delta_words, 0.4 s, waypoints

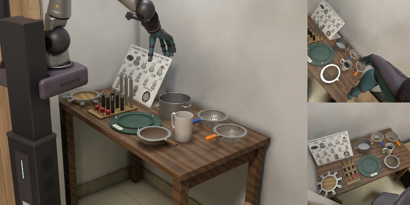R 25 487 1777, 0 100 0, 59 0 81, 96, tips 15 -12 123, 21 106 124, 4 106 125, -13 107 122, -28 104 102. Base. Camera 937, 0 36 93, 100 -1 0

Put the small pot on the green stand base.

R down 105 tipaway 0
